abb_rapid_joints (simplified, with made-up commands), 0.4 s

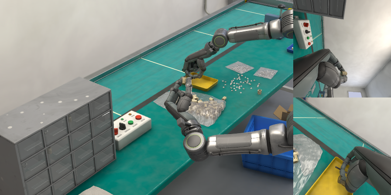R joints 6 44 62 44 -38 16, 561 -691 21, 6 13 -99, 87 -50 -1, 0, tips 21 48 128, 22 64 130, 8 54 75, -12 51 67, -27 50 60. L joints 34 -7 45 113 -72 19, 654 -106 318, -33 -69 64, -74 62 28, 1, tips 17 -42 148, 19 -68 149, 8 -53 75, -12 -52 66, -26 -49 60. Torso joints 876. Camera 778 1273 1050, 0 -87 -50, -100 1 -3
T_ROB_R: MoveAbsJ [6.5,43.5,61.7,43.8,-38.2,15.6], v10, fine, tool0;
T_ROB_R: g_MoveTo 0.0;
T_ROB_R: Set_thumb [20.7,47.7,128.1];
T_ROB_R: Set_index [22.3,63.9,129.9];
T_ROB_R: Set_middle [7.6,53.7,74.7];
T_ROB_R: Set_ring [-11.9,51.1,66.7];
T_ROB_R: Set_little [-26.5,49.6,60.3];
T_ROB_L: MoveAbsJ [34.1,-7.2,44.6,113.3,-72.0,18.8], v10, fine, tool0;
T_ROB_L: g_MoveTo 0.9;
T_ROB_L: Set_thumb [17.5,-42.0,147.9];
T_ROB_L: Set_index [18.9,-67.9,149.1];
T_ROB_L: Set_middle [7.9,-53.4,74.5];
T_ROB_L: Set_ring [-12.5,-51.7,66.2];
T_ROB_L: Set_little [-26.0,-49.4,60.3];
Set_torso [875.6];

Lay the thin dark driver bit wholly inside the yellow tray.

T_ROB_R: MoveAbsJ [7.9,41.7,56.9,44.3,-35.1,12.2], v50, fine, tool0;
T_ROB_R: Set_thumb [21.6,55.8,124.9];
T_ROB_R: Set_index [25.2,52.8,121.9];
T_ROB_R: Set_middle [7.6,53.8,74.6];
T_ROB_R: Set_ring [-12.0,51.3,66.6];
T_ROB_R: Set_little [-26.1,49.6,60.2];
T_ROB_L: MoveAbsJ [34.4,-7.2,44.0,113.4,-72.0,18.5], v10, fine, tool0;
T_ROB_L: g_MoveTo 0.0;
T_ROB_L: Set_thumb [17.8,-50.1,145.6];
T_ROB_L: Set_index [19.9,-59.2,146.1];
T_ROB_L: Set_middle [7.8,-53.5,74.7];
T_ROB_L: Set_ring [-12.7,-51.8,65.6];
T_ROB_L: Set_little [-25.4,-49.3,60.8];
